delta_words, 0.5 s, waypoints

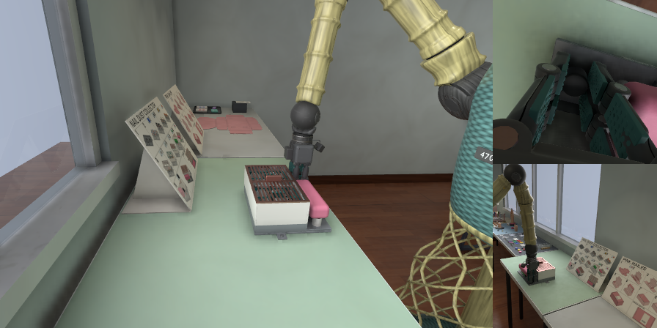R 180 391 824, -1 100 0, 11 0 -99, 23. Base. Camera 426, 1 36 93, 100 -4 0

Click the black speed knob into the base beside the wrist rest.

R up 5 tipaway 0 open 4 B500500500
